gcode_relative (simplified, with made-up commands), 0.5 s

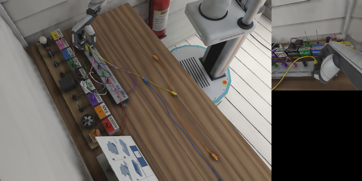R 830 -51 35, 4 66 -75, 100 -5 1, 1, tips 25 49 154, 27 78 156, 9 64 88, -14 61 79, -31 60 71. Base. Camera 834 835 1119, -15 -44 -89, -94 34 0

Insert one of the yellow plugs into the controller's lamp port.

G91 G1 X1.0 Y-0.3 Z9.0 A0.0 B0.3 C0.0 S5.9
M100 (thumb) -2.1 -24.1 10.1
M100 (index) -2.6 21.3 11.1
M100 (base) 0.0 -0.3 0.0
